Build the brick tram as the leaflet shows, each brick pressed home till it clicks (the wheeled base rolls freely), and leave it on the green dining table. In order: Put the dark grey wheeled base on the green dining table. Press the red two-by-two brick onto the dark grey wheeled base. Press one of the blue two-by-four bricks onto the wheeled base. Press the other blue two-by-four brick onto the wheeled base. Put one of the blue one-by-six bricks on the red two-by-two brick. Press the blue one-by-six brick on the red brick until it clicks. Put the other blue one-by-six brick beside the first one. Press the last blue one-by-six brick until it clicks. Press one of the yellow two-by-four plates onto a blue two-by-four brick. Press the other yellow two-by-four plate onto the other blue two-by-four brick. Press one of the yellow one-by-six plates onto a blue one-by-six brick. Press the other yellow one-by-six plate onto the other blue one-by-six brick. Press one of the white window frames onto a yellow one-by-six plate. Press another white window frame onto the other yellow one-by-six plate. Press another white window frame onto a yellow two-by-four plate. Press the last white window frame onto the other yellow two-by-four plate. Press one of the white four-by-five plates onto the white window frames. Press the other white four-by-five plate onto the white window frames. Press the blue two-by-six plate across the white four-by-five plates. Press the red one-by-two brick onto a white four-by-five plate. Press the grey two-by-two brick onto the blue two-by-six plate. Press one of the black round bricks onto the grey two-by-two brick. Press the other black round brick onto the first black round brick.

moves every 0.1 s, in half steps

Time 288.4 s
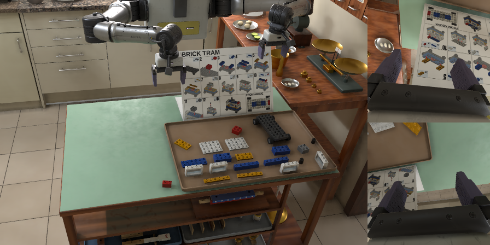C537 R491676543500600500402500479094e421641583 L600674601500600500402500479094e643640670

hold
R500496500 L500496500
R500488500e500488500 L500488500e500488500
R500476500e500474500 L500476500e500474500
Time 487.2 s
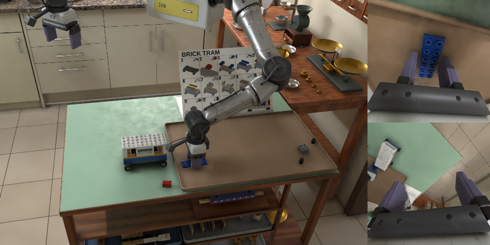C537 R405631528500600500412500547094e377596604 L517734499500600500476500597042e586654529

L500500500500500500460
L500500500500500500460
hold
hold
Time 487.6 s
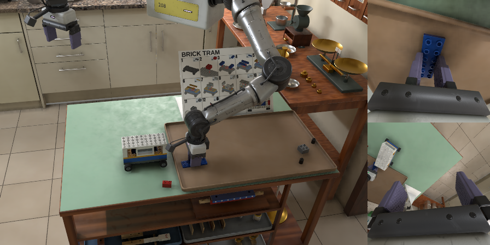C537 R405631528500600500412500547094e377596604 L517734499500600500476500597024e586654529

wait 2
L500490500
L500470500
L500446500
L499424498
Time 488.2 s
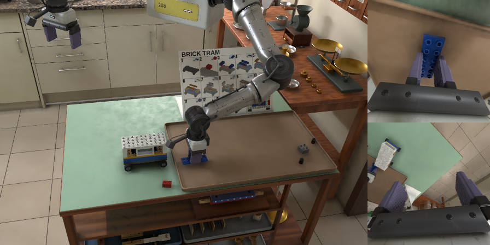C537 R405631528500600500412500547094e377596604 L517728499500600500476500597024e588652528

L490408500e515458486
L476404501e501460482
L454412502e479472478
L429430505502502499500e451486474
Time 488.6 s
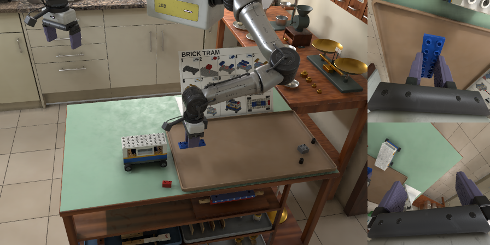C537 R406631528500600500412500547094e377597604 L512709499500600500476500597024e588644525

L409452508500504500500
L398476507500504500500
L395492506
L393498507500502500500
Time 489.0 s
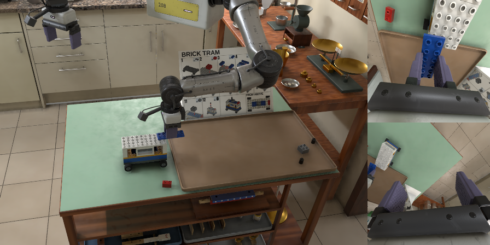C537 R405631528500600500412500547094e377596604 L492702500501600500478500598024e570645520

L399502508
L412508506500504500500
L434514505
L460520503
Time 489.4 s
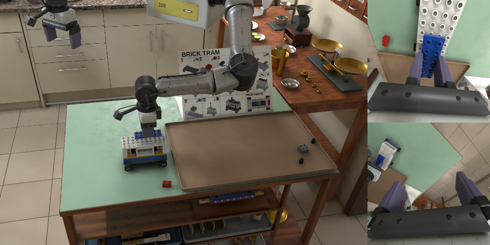C537 R405631528500600500412500547094e377596604 L473703502501600501480500598024e552648519

L481524502
L496520501
L500512500
L500506500
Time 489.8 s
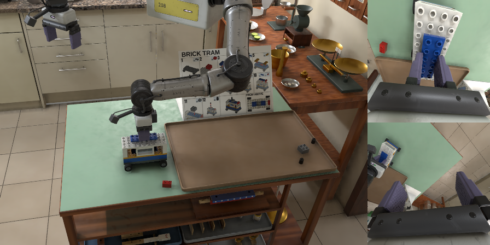C537 R405631528500600500412500547094e377596604 L471707502500600500480500598024e549650520

L500504500
hold
hold
hold
L500502500
